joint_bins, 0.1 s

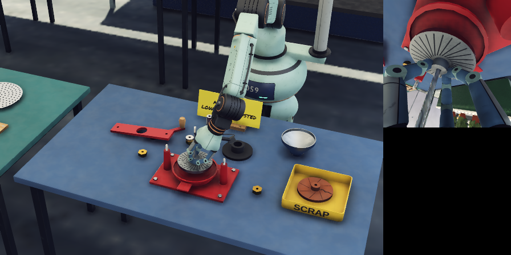R joints -4 56 70 -37 50 17, 641 -64 873, 10 -44 -89, 98 21 1, 12, tips 0 -35 146, 1 3 144, -4 1 145. Torso joints 308. Base. Camera 2041 475 2047, -77 -30 -57, -36 93 0

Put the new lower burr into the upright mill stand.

128 130 127 127 127 129 53 128 128 128 128 128 128 128 128 128 128 128 128 128
